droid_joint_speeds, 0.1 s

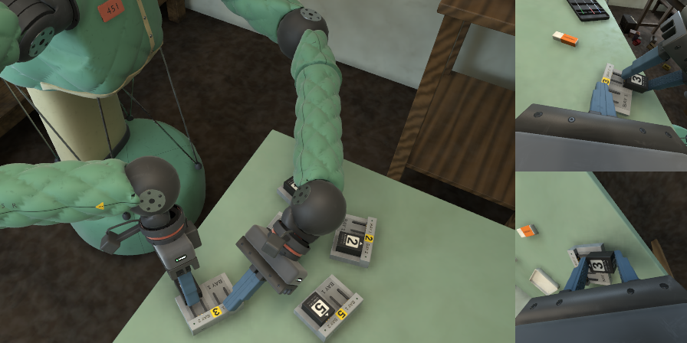R joints -27 103 25 123 76 -76 -13, 642 -537 30, 31 -21 -93, -77 52 -38, 48. L joints 81 -13 -79 57 120 -59 123, 727 -528 39, -35 -75 -56, -90 43 0, 0. Torso joints 443. Camera 897 -807 795, -26 56 -78, 90 44 1

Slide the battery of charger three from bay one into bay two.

[0.00, 0.01, 0.00, -0.07, 0.02, 0.02, -0.06, 0.66, 0.00, 0.00, 0.00, 0.00, 0.00, 0.00, 0.00, 1.00, -0.001]
